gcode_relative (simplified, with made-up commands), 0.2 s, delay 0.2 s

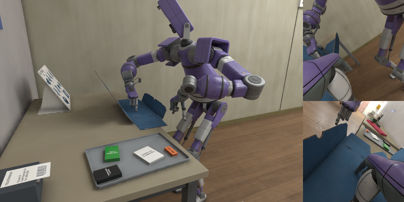R 422 -119 816, 1 0 -100, 28 96 0, 59, tips 14 -4 124, 14 97 125, 7 43 71, -10 41 62. L 316 190 835, 0 -1 -100, 13 99 -1, 70, tips 15 12 123, 16 -101 125, 6 -44 75, -10 -41 66. Base. Camera 1020 979 1230, -53 -80 -29, -83 56 -1

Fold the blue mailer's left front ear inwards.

T1 G91 G1 X0.0 Y0.0 Z0.0 A0.0 B0.0 C0.0 S43.8
T1 M100 (thumb) 0.2 2.2 0.2
T1 M100 (index) 0.3 -2.1 0.2
T1 M100 (ring) 0.0 1.0 -0.6
T2 G91 G1 X26.4 Y-10.1 Z-1.5 A0.3 B0.0 C-0.5 S69.6
